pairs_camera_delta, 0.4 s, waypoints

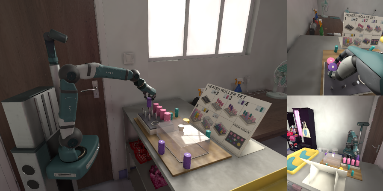R 40 22 1117, -7 64 76, 98 18 -7, 15, tips 15 26 124, 15 67 125, 7 44 63. Base. Camera 550, -2 -95 -32

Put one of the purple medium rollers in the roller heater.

position x=+1 y=+7 z=+3 rotation rx=-0.3 ry=-1.2 rz=-2.5 grip=-15 thumb thumb_x=+1 thumb_y=+13 thumb_z=-3 index index_x=+2 index_y=-12 index_z=-3 middle middle_x=+0 middle_y=+0 middle_z=+0
